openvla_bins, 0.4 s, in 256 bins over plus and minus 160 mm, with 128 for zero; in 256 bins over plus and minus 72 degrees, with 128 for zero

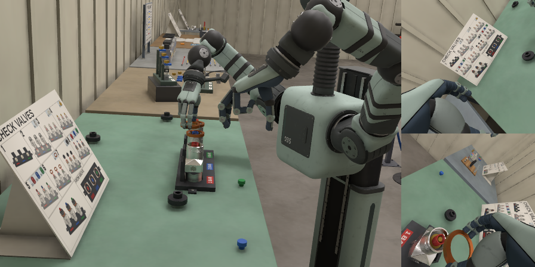R -29 -32 1355, -6 95 29, -28 27 -92, 52, tips 13 5 104, 20 69 106, 5 69 106, -9 35 50. L 88 -20 882, -4 96 29, 98 9 -16, 66, tips 13 0 105, 20 -79 106, 5 -78 106, -8 -34 55. Base. Camera 547, 5 -96 -29

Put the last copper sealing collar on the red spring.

137 137 120 128 128 128 117 128 128 128 128 128 128 128 128 128 128 128 128 128 128 128 128 128 128 209 128 128 128 128 128 128 128 128 128 128 128 128 128 128 128
